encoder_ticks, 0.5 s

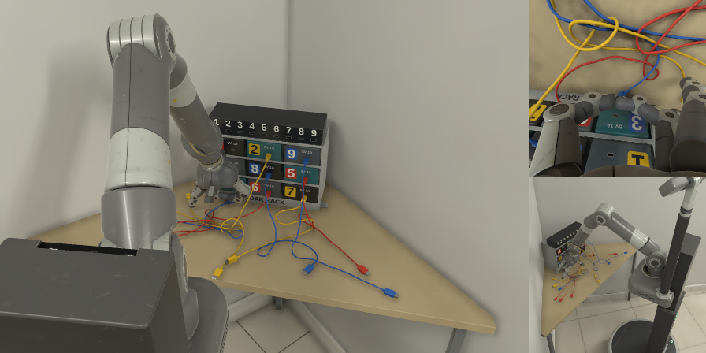R joints -14 52 -12 100 -6 12 -75, 702 6 51, 34 -13 -93, 14 99 -8, 0, tips 0 -13 158, 30 106 171, 0 5 156, -30 105 171. Torso joints 814. Base. Camera -419 -239 955, 80 10 -59, 12 -99 -1
1891,2635,1911,3187,1982,2182,1194,0,0,-13,158,30,106,171,0,5,156,-30,105,171,814,0,0,2048

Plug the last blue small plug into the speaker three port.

1936,2644,1964,3106,2023,2340,1148,17,0,-22,158,30,124,157,0,19,160,-30,125,157,813,0,0,2048
